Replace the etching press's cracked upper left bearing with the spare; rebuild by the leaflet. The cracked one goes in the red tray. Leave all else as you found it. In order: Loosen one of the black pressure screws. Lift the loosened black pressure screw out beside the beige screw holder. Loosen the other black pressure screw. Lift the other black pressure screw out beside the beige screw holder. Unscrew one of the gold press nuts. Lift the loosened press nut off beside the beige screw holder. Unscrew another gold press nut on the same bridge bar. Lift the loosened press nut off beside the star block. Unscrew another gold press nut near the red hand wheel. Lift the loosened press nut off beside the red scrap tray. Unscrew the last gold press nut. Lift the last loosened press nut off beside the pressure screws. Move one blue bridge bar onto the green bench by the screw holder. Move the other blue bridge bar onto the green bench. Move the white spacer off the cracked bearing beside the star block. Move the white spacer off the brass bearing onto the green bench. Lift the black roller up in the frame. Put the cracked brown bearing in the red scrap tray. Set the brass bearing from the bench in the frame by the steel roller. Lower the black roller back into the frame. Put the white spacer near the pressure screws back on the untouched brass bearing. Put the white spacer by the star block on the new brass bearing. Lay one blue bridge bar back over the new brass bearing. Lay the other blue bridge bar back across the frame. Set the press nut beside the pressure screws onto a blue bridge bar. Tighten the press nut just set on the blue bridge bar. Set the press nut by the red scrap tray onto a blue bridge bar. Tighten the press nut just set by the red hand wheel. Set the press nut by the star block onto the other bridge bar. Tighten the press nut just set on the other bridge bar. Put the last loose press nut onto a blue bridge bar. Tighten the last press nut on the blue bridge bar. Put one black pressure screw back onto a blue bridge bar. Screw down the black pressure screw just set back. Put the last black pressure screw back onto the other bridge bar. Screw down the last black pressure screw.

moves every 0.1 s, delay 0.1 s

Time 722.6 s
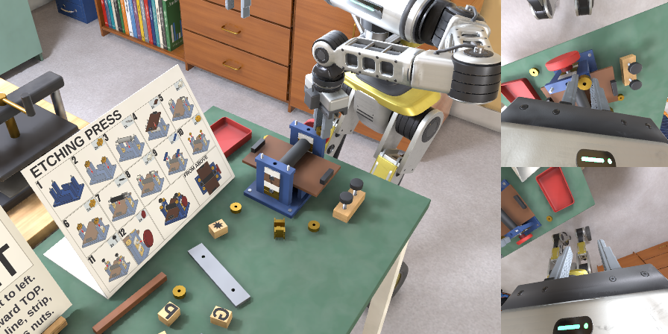C543 R491658561500600500434500575048e476619630 L541700498500600500560500420023e597633455

L500499500500441500500e500492502
L500499500500441500500
L500499500500440500500
L500499500500440500500
L500499500500445500500e500492502
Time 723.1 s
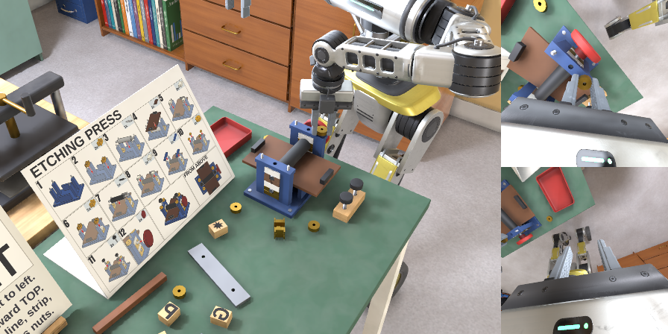C543 R491658561500600500434500575048e476619630 L541700498500600500598500519023e597630455

L500500500500465500500
hold
L500500500500498500500
hold
L500500500500504500510
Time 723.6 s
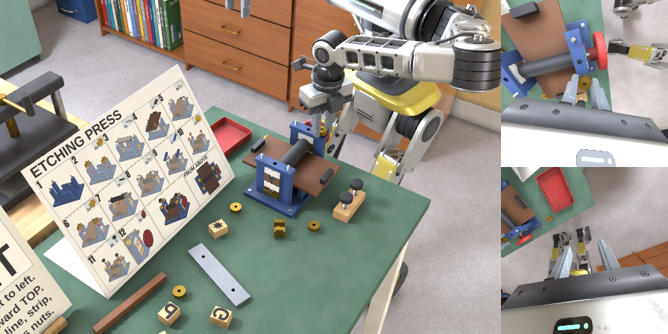C543 R491658561500600500434500575048e476619630 L541700498500600500588500548023e597628456

L500500500500525500500
L500500500500547500500
L500500500500557500500
L500500500500559500500e500504499
L500500500500560500500
